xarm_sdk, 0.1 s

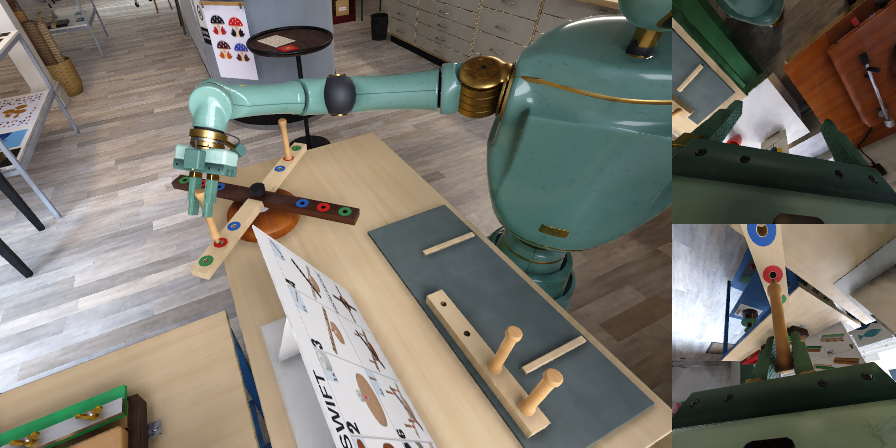R 571 -660 184, 64 12 -76, -17 98 0, 20. L 421 326 278, 0 0 -100, 0 100 0, 110. Base. Camera 909 -167 625, -63 -36 -69, -45 89 -5
right.set_servo_cartesian([571.0, -659.7, 184.0, 179.6, 40.3, -170.2])
right.set_gripper_position(158)
left.set_servo_cartesian([420.5, 325.7, 277.8, -180.0, 0.0, -179.9])
left.set_gripper_position(850)
base.move(0.0, 0.0, 0.0)

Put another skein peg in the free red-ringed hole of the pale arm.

right.set_servo_cartesian([570.9, -659.5, 183.2, 179.8, 39.9, -170.1])
right.set_gripper_position(0)
left.set_servo_cartesian([420.5, 325.9, 277.7, -180.0, 0.0, -179.9])
base.move(0.0, 0.1, 0.0)
